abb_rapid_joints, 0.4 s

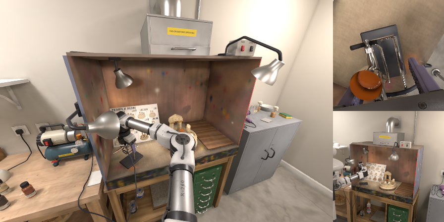R joints 15 100 -89 78 -89 94 -82, 811 227 967, 12 -9 -99, -58 -82 0, 64. Torso joints 626. Base. Head 0 23. Camera 263 0 1454, 92 0 -39, 0 -100 0
MoveAbsJ [15.1,99.6,-89.4,78.1,-89.0,94.0,-82.1], vmax, fine, tool0;
g_MoveTo 64.0;
Set_torso [626.4];
Set_base [0.0,0.0,0.0];
Set_head [0.0,23.0];

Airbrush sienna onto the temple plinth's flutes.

MoveAbsJ [17.6,102.1,-85.6,80.3,-88.0,92.7,-81.3], vmax, fine, tool0;
Set_base [0.0,0.1,0.0];
